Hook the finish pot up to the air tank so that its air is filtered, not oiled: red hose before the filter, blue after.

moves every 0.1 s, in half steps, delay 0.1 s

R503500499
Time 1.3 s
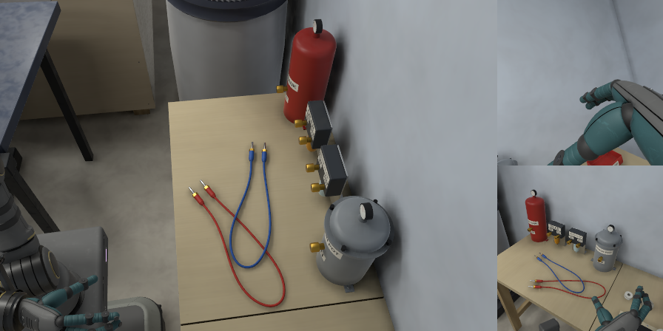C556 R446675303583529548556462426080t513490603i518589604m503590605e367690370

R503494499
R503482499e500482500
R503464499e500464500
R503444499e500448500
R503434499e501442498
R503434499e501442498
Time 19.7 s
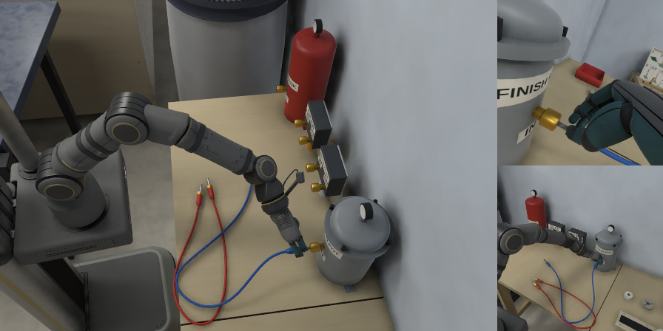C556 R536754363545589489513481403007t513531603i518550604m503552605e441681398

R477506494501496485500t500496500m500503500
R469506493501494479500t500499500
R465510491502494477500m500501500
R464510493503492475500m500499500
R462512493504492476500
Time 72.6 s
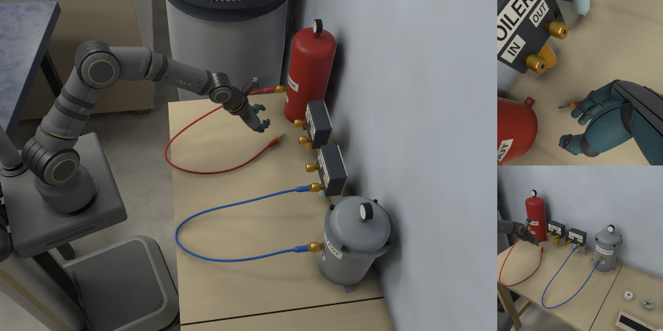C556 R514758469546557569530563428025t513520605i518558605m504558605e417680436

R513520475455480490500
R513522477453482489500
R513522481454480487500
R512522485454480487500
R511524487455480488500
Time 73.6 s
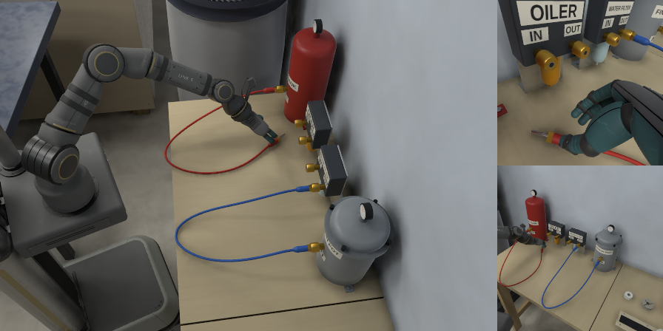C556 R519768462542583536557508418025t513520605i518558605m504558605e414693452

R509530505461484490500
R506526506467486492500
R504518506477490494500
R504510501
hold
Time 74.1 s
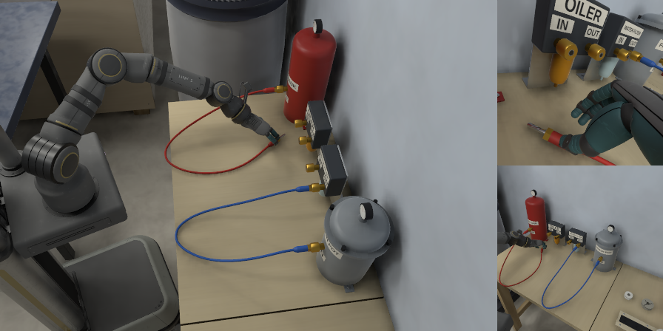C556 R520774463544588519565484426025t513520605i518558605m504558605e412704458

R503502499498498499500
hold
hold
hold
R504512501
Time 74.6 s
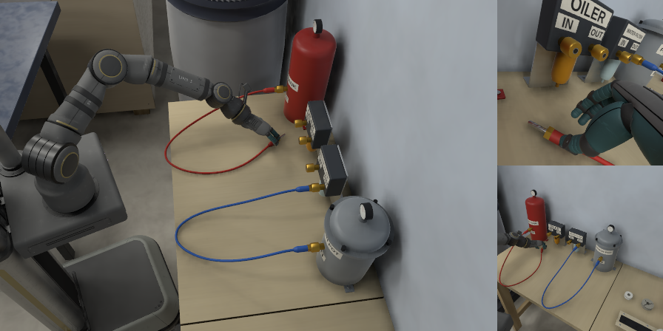C556 R521774463545588518566481427025t513520605i518558605m504558605e412705459

R508524503500498500500
R509532505
R509534505
R509532505
R509530505
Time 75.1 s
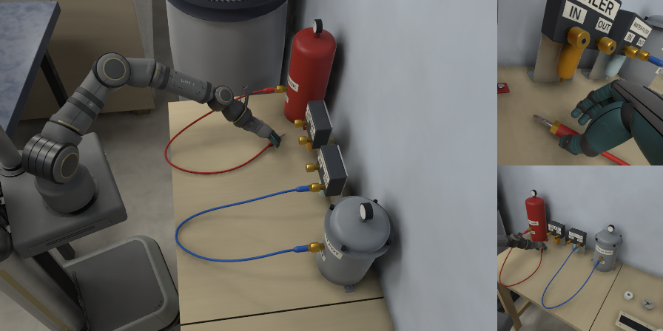C556 R522779464545588518566481428025t513520605i518558605m504558605e413708459

hold
R504512501
Rt499500500
Rt499503500i500497500m500497500
Rt499505500i500494500m500495500
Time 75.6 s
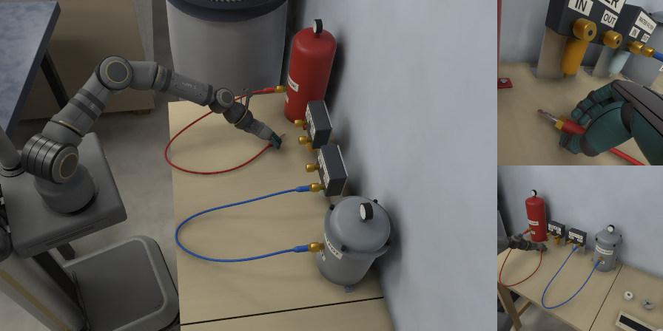C556 R523781464545588518567481428024t514521605i518558605m504558605e414711459

Rm500495500
Rt499504500i500494500m500495500
Rt498504500i500494500m500495500
Rt498504500i500494500m500495500
Rt498502499i500497499m500499499
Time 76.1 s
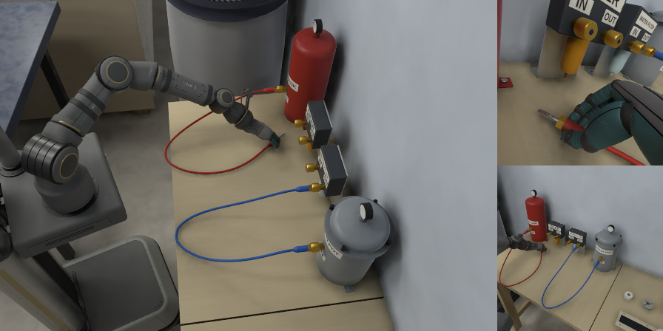C556 R523782465545588518567481428012t514526605i518550606m504551606e414711459

Rt499508497i499495497m500498498
Rt500514495i499492496m500496498
Rt500516495i499490496
Rt500514495
hold
Rm500496498
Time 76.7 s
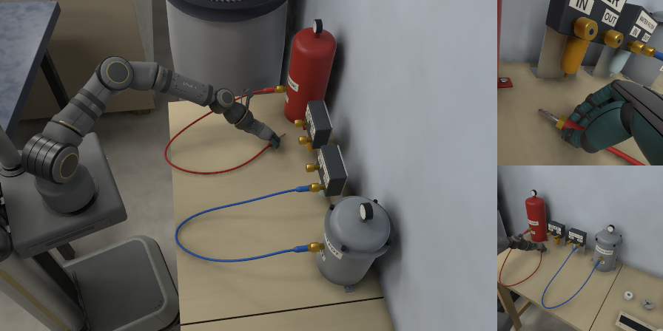C556 R523782464545587518566481428010t514528604i518550605m503550605e414711459

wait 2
R501478498502506501500
R499452496506514502500
R500422483507522505500t499511496i500492497m500497499
R498408465509528505500t500509497i500493498
R495412432511532506500
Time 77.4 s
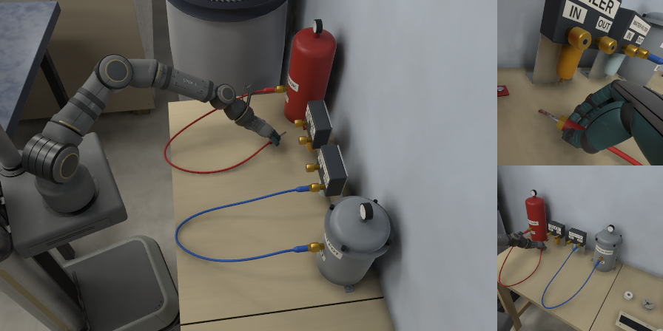C556 R523777464545588517563483424010t514528604i518549605m503551605e414708459

R491424401512536507500
R489438377512536507500
R488448362512536509500
R488456357510536508500
R491460356510536508500
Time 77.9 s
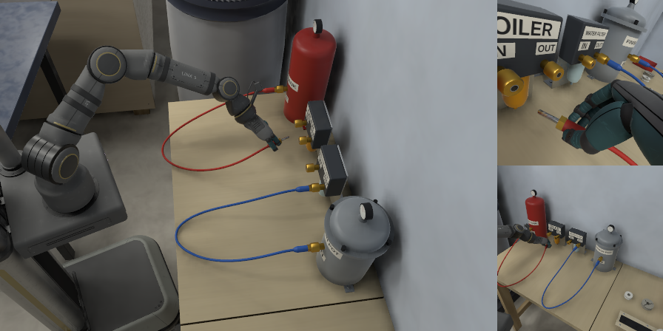C556 R522762447545588514545491411010t514527604i518549605m503551605e414696453

R500464366510536508500
R513468381511536506500
R529476415511532506500
R540484449509526505500
R537492475
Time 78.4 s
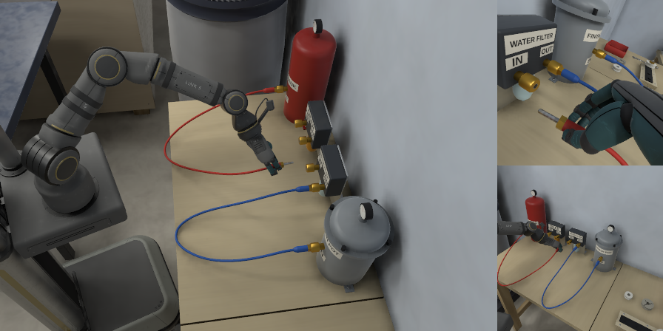C556 R523756422544589510523500403010t514527604i518549605m503551605e420690444

Rt501511497
R510498495500504500500t501513496i499492497m500496498
Rt501511497m500496499
Rt501510498i499493498m500497499
Rt501510497
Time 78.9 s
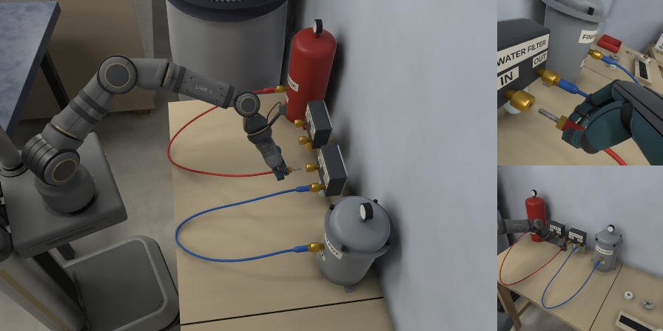C556 R527755419543590508516502401010t514527604i518549605m503551605e425692442

hold
Rt500510497
hold
R504500499500496500500
R511500500501492503500
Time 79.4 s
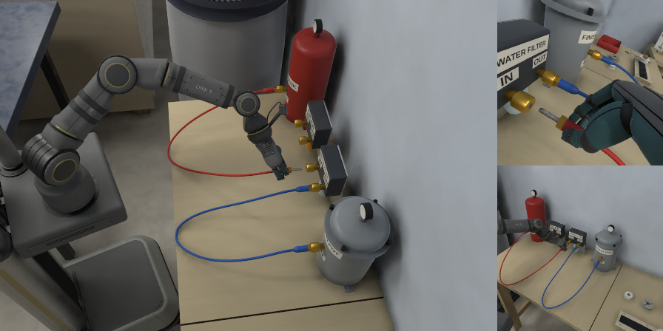C556 R527755419543590508516502401010t514527604i517550606m503550605e425692442

R515500499501492503500
R515498501
R515500501
R515498501500498500500
R515500501
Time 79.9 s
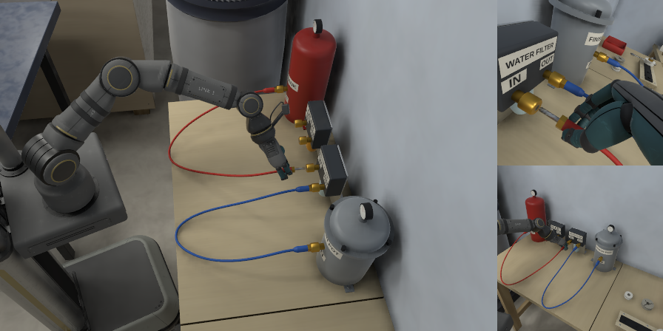C556 R530755420542590510519502402010t514527604i517550606m503550605e426693440

R513500500
R511500500
hold
hold
hold
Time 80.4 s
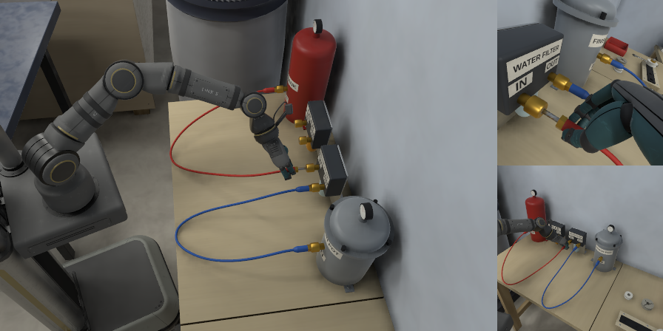C556 R532755420542590510520502402010t514527604i517550606m503550605e428694440

hold
Rt500512496i500491497
Rt500518493i500488495m501495498
R504498501t501519493i499487495
R508500503i499486494m501493497
R513500505t501519493
R515500505
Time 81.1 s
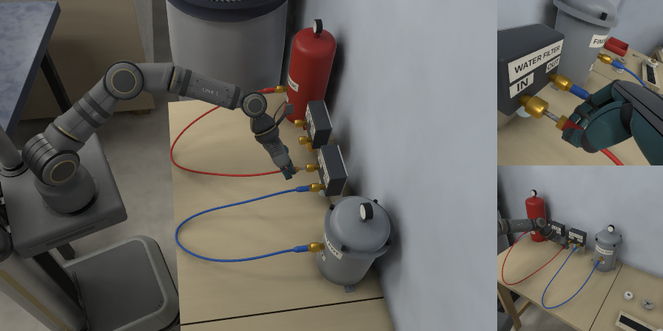C556 R532755420542590510520502402009t514528604i517549605m504550605e429695440

R518500504t501521492i499486494
R519500505t501524490i499484493m500493497
R521500506t503526488i499483492m500492496
R521502506t504527487m500491496
Rt504526488
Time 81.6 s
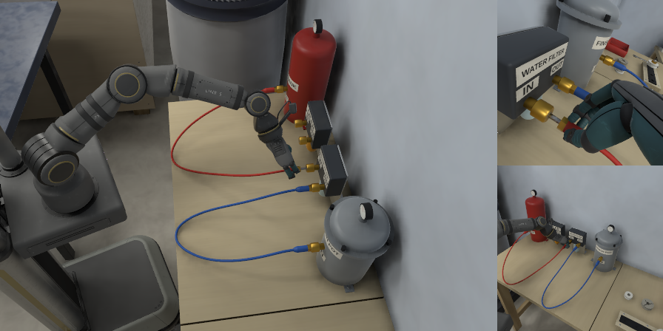C556 R534754421542590510519502402007t513529604i519547605m504550605e431697439

Rt503519491i499486494
Rt502515494i500490496m500494498
Rt501512495i500492497m500496498
Rt502513495m501495498
Rt502514494i500491496
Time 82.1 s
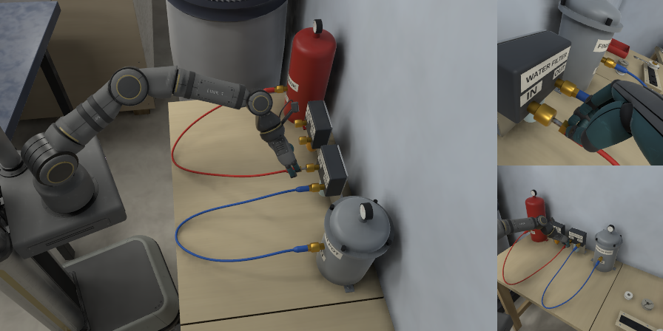C556 R535754421542590510519502402002t513532603i517545604m503549605e432698438

Rt502515494
R505510504t502509497i500496498m500498499
R501510503t501499500i500504500m500503500
R499510504t500492501i500510501m500507500
R496510501500500500500t500490502i500511502m500507501
R487510500501502492500t500489502i499511502m499506501
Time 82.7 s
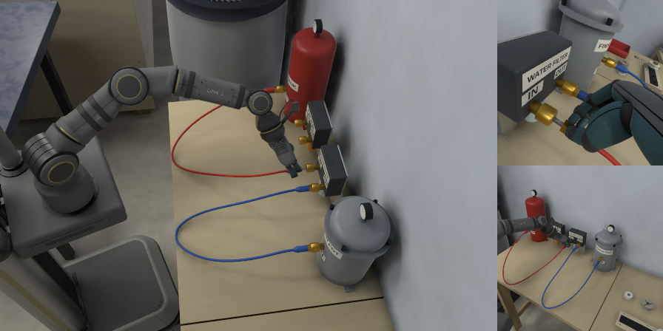C556 R535754421542590510520502402006t513531603i518547603m504552605e431697438

R478506496502502482500t500495501i499507501m500502501
R468504495505504474500t500499500i500501500
R464506493505504470500m500499500
R462506493505504468500i500498500
R462506493505504468500t500504500i500497500m500496500
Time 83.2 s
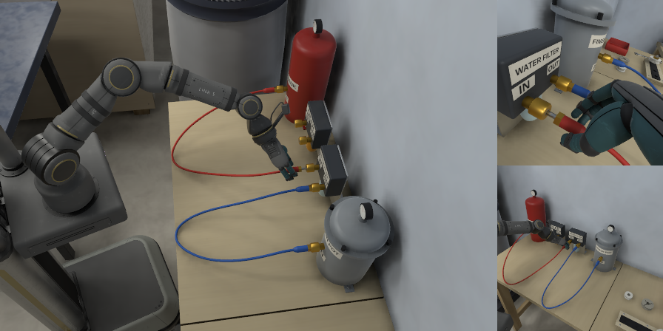C556 R532755421552585511518502402022t513522605i518557605m504556606e425694443

R462506493505506468500t500504499m500498499
R464506493505506470500t501512497i500493498m500496498
R474504495504504478500t500502499i500498499m500498499
Rt501509497i500493498m500496499
Rt499495502i500501501m500501501
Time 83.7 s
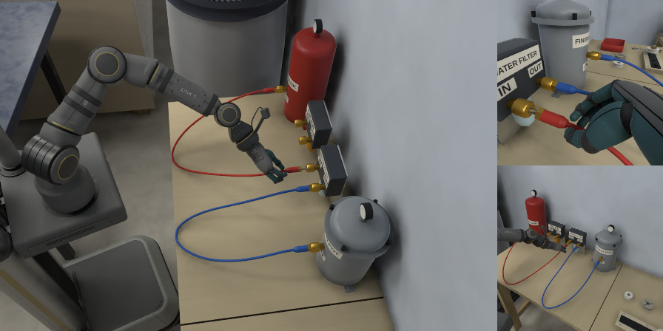C556 R525756419568572512516502401009t513530603i518551604m504552604e416695451

Rt500501500i500499500m500501500
Rt499496502i500502501m500500501
R501500498t500502501i500498501m500496501
hold
Rt500504500i500496500m500495500
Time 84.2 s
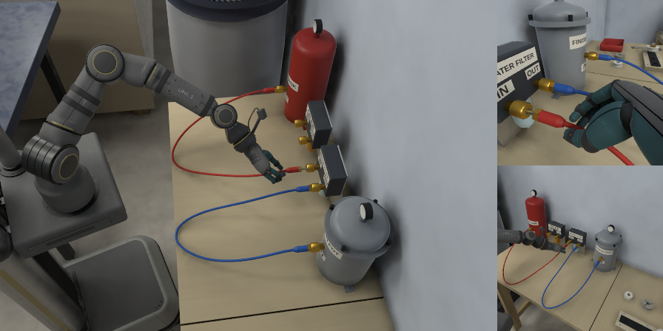C556 R525756419570571512515502401009t513529604i518551605m504551605e415695452

Rt500505500i500494500m500494500
Rt500505500i500494500m500494500
Rt500505500i500494500m500494500
Rt500502499i500492498m500493499
Rt500510497m500495498
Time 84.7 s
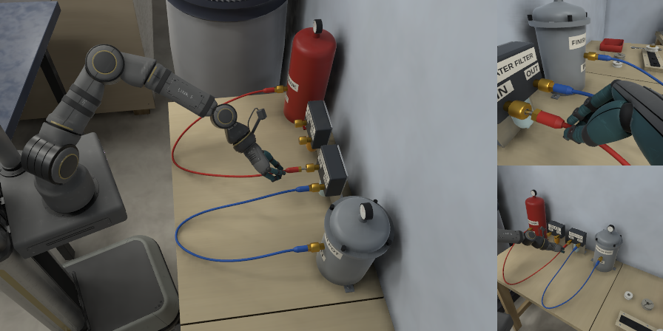C556 R525756419570571512515502401003t513530606i518546606m503545607e415695452

Rt501522492i498487494m501492495
Rt503531486i497481491m501490493
Rt503533485i498479490m501489494
R508502501m501489494
R516500502
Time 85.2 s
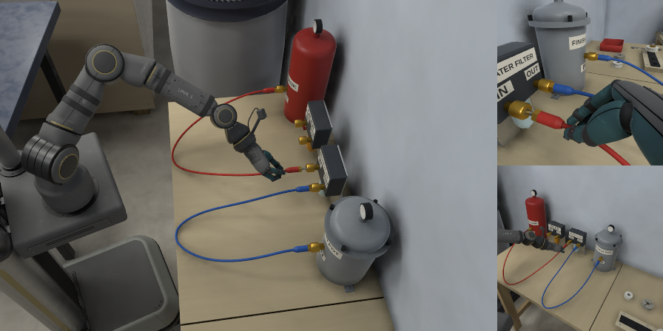C556 R525756419570571512515502401001t513531606i518545606m503544606e415695452

R522500504
R528502504
R530502505
R536502507
R538502507
